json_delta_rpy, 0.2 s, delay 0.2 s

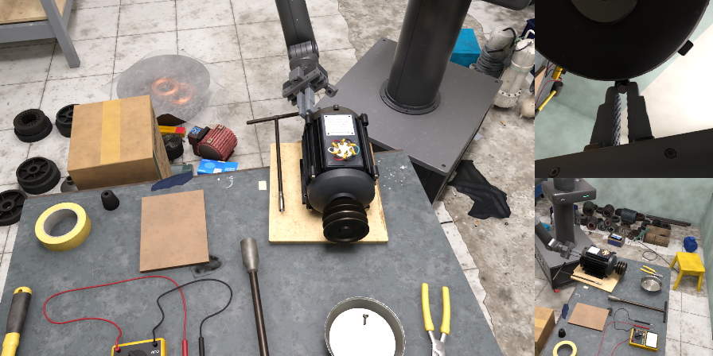R 510 -95 161, 82 57 0, -43 62 65, 9. Camera 1180 293 871, -50 -38 -78, -59 81 -1

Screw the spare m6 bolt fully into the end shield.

{"arm": {"position": {"x": -0.1, "y": -0.4, "z": -1.5}, "rotation": {"roll": 11.1, "pitch": 7.6, "yaw": 0.6}, "grip": 0.14}}
